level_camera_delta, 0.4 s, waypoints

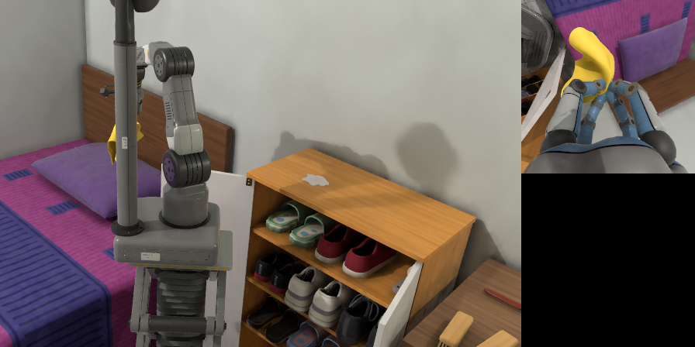R -382 682 1764, -19 94 27, 21 -23 95, 2, tips 0 -13 123, 7 0 122, 0 3 119, -7 0 121. Camera 1279, 4 44 90, 100 -9 0

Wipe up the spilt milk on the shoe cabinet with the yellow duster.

R581443528499523499498t500526481i468500471m500474475r530500473
